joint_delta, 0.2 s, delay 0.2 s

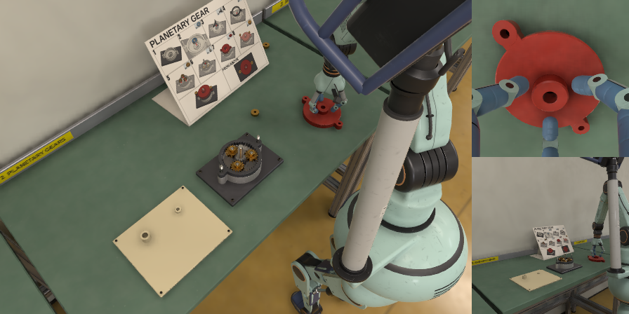R joints 17 22 123 4 27 -53, 367 -116 43, 0 0 -100, 84 54 0, 50, tips 0 -33 146, 29 17 146, -29 17 146. Torso joints 280. Base. Camera -216 601 969, 49 -31 -81, -54 -84 -1

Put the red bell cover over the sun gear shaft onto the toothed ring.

R500512502502483498498t500502500i498499500m502499500 B500500500
